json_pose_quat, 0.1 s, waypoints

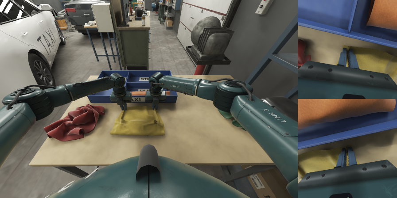R 547 -39 13, 1 0 -100, 1 -100 0, 8. L 543 154 13, 1 1 -100, 0 -100 -1, 8. Base. Head 0 45. Camera 109 0 526, 71 0 -71, 0 -100 0
{"right": {"position": [0.547, -0.039, 0.013], "rotation": [0.002, 1.000, 0.006, 0.003], "gripper": 0.008}, "left": {"position": [0.543, 0.154, 0.013], "rotation": [0.003, -1.000, -0.001, -0.006], "gripper": 0.008}, "base": [0.000, 0.000, 0.000], "head": [-0.001, 0.785]}

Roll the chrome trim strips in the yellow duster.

{"right": {"position": [0.545, -0.038, 0.016], "rotation": [0.001, 1.000, 0.005, 0.001], "gripper": 0.005}, "left": {"position": [0.541, 0.154, 0.016], "rotation": [0.000, -1.000, -0.004, -0.001], "gripper": 0.005}, "head": [0.000, 0.798]}
